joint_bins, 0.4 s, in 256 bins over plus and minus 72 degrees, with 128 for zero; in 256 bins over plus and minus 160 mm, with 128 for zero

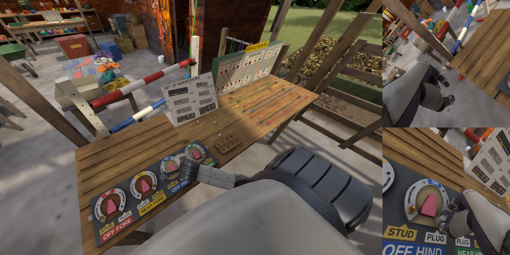R joints -5 28 -37 123 -13 -82 59, 394 -163 907, 0 0 -100, 97 -26 0, 8, tips 15 30 124, 15 62 125, 7 45 63, -10 42 56, -22 41 51. L joints 61 80 -53 106 86 -63 4, 529 399 1197, 0 0 -100, -94 35 0, 10, tips 15 -29 125, 15 -65 125, 7 -43 74, -10 -40 66, -21 -39 59. Torso joints 864. Base. Camera 115 -44 1573, 55 -37 -75, -55 -83 0

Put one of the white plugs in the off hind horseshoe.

128 128 128 129 128 126 127 28 128 128 128 128 129 128 128 128 128 128 128 128 128 128 128 128 128 128 128 128 128 128 27 128 128 128 128 128 128 128 128 128 128 128 128 128 128 128 128 128 128 128
